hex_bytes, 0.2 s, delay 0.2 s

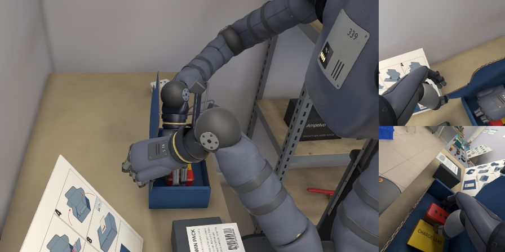R 24 686 632, -2 100 0, 8 0 -100, 37, tips 15 18 124, 24 71 125, 7 71 125, -10 43 56, -22 42 50. L -39 518 499, -4 92 38, 100 0 10, 22, tips 15 -28 124, 24 -65 125, 6 -66 126, -10 -40 66, -21 -39 60. Base. Camera 723, 5 63 78, 100 -8 0

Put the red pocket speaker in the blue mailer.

8008008008008008007748007EA8008008218008008238008017F08368017EC83C800800800800800800C54800800800800800800800800800800800800800800800800800800
